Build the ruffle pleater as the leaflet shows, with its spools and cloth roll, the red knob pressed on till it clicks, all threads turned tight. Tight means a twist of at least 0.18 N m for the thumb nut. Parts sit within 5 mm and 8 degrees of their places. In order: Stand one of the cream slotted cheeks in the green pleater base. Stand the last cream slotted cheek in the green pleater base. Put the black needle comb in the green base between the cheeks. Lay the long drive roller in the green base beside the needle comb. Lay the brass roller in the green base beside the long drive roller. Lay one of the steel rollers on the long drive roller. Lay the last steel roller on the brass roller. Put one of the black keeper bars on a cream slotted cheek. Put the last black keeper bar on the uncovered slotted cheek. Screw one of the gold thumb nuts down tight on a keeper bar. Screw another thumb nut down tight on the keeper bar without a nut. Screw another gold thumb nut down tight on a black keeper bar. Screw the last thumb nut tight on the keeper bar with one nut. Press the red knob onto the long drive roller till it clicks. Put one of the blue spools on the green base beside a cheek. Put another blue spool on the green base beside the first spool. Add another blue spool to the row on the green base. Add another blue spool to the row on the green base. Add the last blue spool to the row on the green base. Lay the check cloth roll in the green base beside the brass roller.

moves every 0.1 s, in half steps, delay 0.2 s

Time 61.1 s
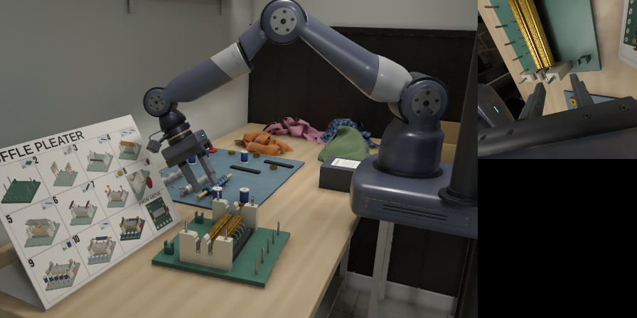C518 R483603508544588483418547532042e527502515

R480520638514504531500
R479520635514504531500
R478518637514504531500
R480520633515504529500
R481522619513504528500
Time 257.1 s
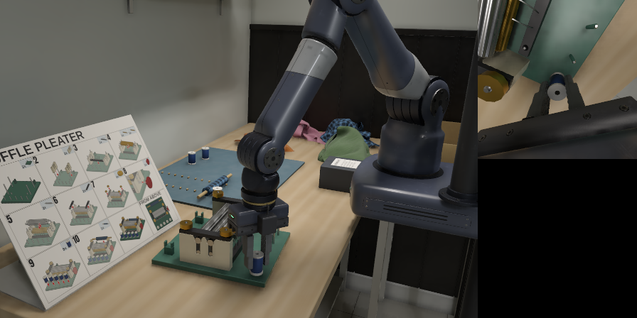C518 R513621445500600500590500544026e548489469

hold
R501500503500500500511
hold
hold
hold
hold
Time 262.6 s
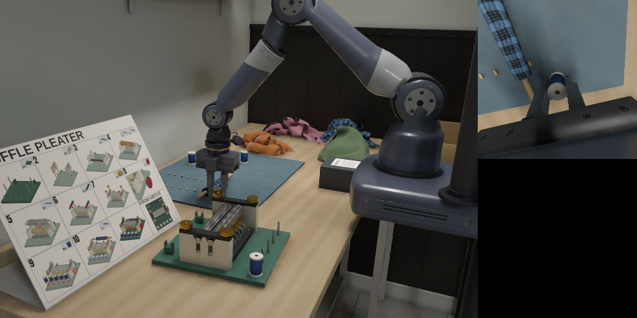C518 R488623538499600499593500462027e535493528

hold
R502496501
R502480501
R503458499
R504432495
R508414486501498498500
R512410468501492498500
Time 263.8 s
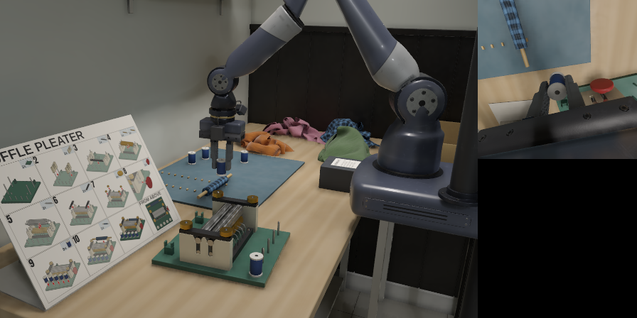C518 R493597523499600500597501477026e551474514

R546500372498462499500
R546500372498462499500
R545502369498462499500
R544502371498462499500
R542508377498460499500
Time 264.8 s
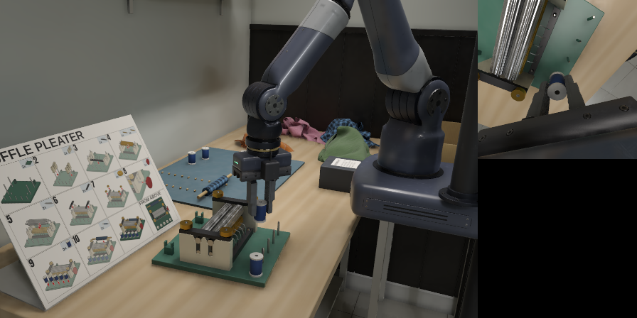C518 R516602458500600500590500543026e557475481

R500524500
hold
hold
hold
R502502501
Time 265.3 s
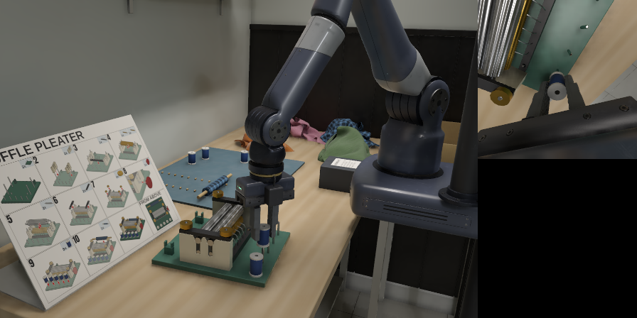C518 R516610455500600500590500543026e554478478

R502506501
R502508501
R502508501
R502508501
R501508503
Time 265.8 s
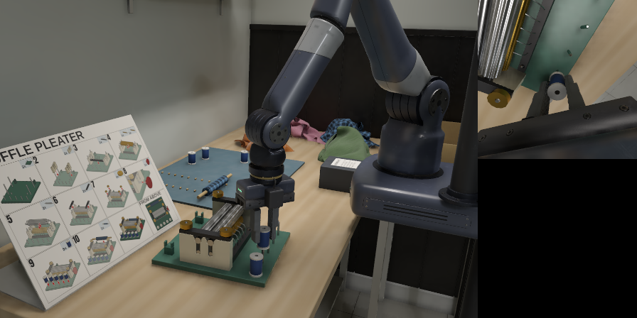C518 R516612455500600500590500543026e553479477

R501512503
R502518501
R502522501
R502524501
R501522503
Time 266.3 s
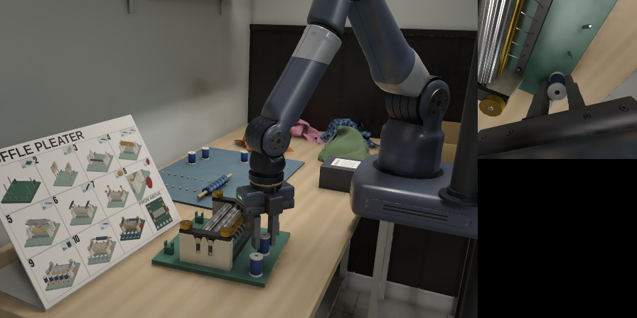C518 R517617455500600500590500543026e550482476

R499520502
R500512500
R502508501
hold
hold
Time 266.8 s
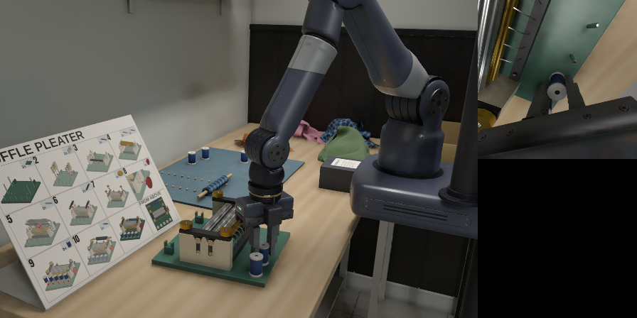C518 R516622455500600500590500543027e548486474

R501500503500500500511
hold
hold
hold
hold
hold
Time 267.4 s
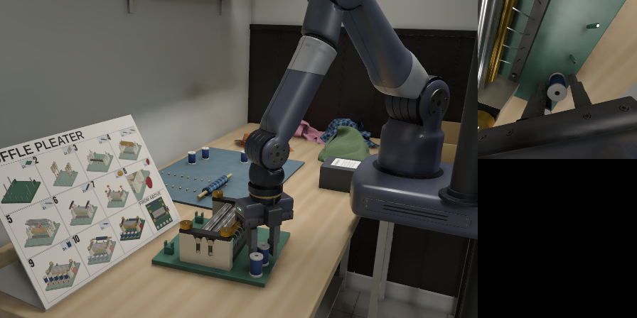C518 R516622455500600500590500543038e547486474

R502480501
R501458503
R503434510
R500418523500500500506
R500420551500510500500
R497436580500520500500
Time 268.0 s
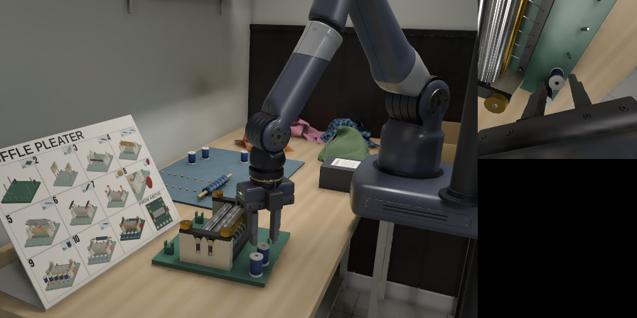C518 R516608458500600500590500544038e555477480

R498466608500526500500
R497492627500530500500
R496504635502532501500
R494506635502530501500
R495506637502530501500
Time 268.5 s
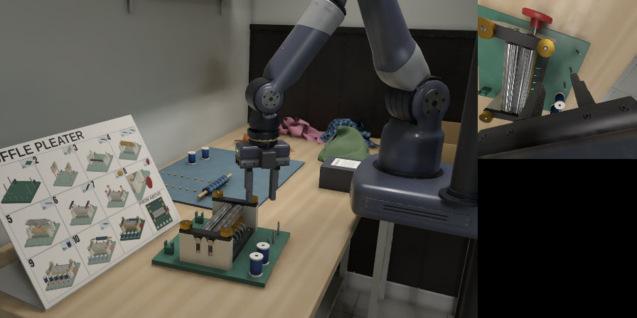C518 R515600487500600499598500520044e559469498

R495508637503532499500
R495508637502532501500
R493508636502530501500
R494508639502530501500
R494508635502530501500
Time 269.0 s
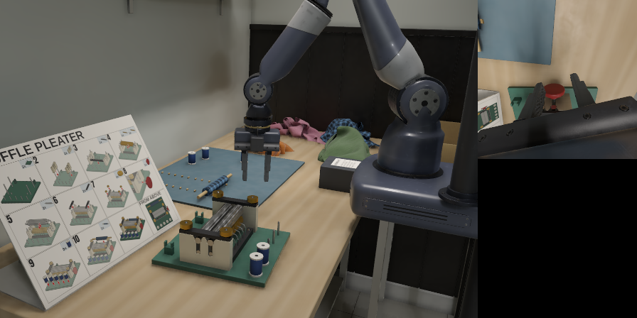C518 R513602524500600499600500491044e556470518

R495506637500530500500
R493508636500530500500
R493508638503532499500
R494508635503530499500
R494506635502530501500
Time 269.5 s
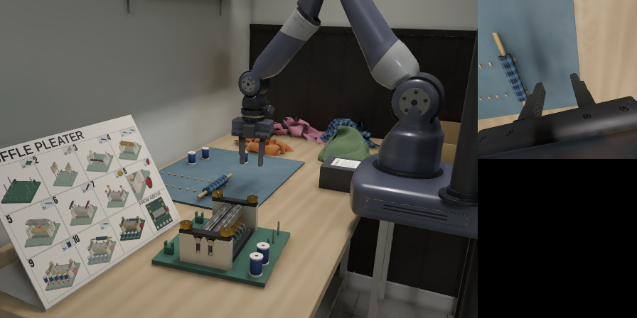C518 R511604562500600499593500462044e555476538

R493506638502530501500
R493508638502530501500
R493508636502530501500
R495508637502532501500
R495508633502532501500
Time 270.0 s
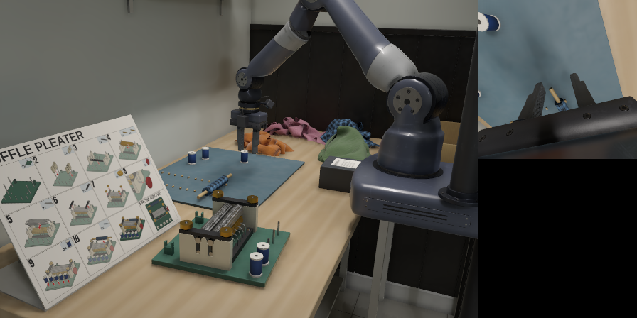C518 R509606599500600499578500438044e555488558

R495512616500528500500
R495518599500524500500
R496526561502514501500
R500528528
R500518506
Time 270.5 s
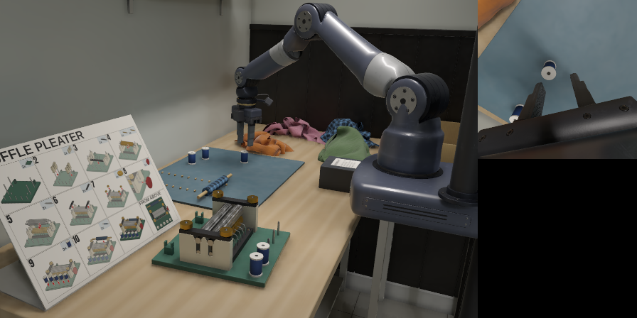C518 R508611628500600499561499421044e555507573

hold
R501500498
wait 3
R501498498
R500498496
hold
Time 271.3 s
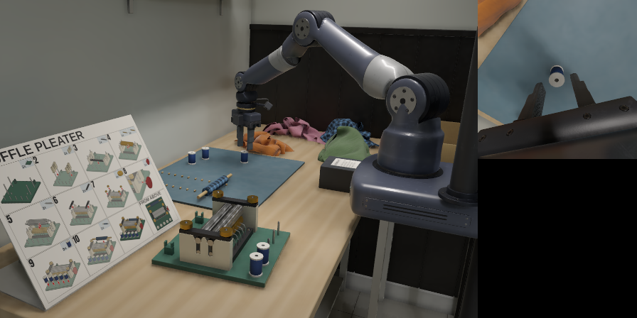C518 R508614629499600499562500421044e554509574

hold
hold
R502510501
R501524503
R501532503
R501534503
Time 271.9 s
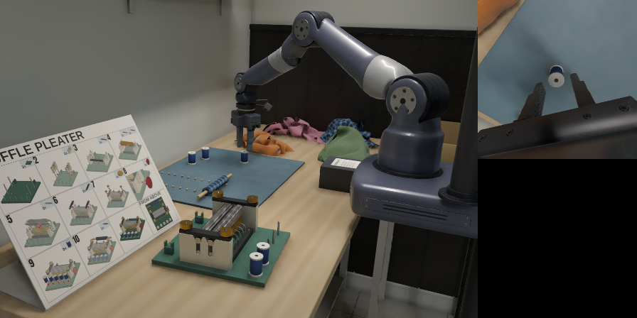C518 R508616629499600499562500421044e554510575

R503530499
R503520499
R503510499
hold
hold
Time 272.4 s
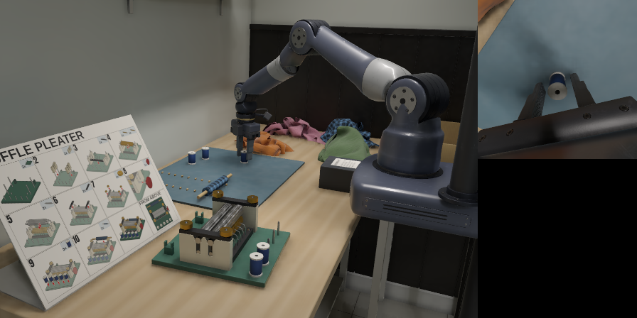C518 R508623629499600499562500421044e553515576

R501498498501500498494
hold
R501498498500500500494
R500496500499500502494
R500498500500500500494
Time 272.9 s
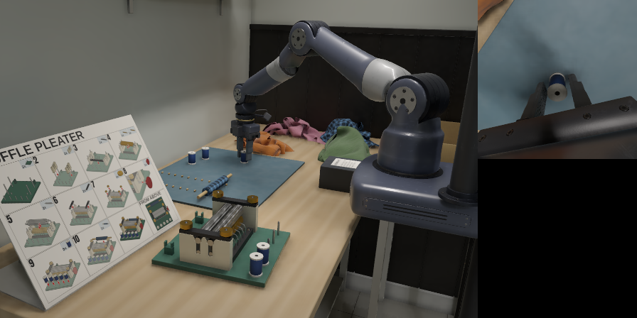C518 R508623629500600500562499421034e553515576

R503498499500500500494
R501498498502500501494
hold
R501498498500500500500
R503498499500500500494
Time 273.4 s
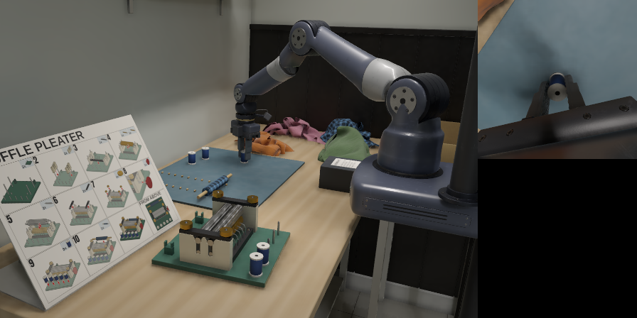C518 R508623629500600500562500421027e553515576

hold
hold
hold
R501482496
R502464488500498500500
R504454456500492500500
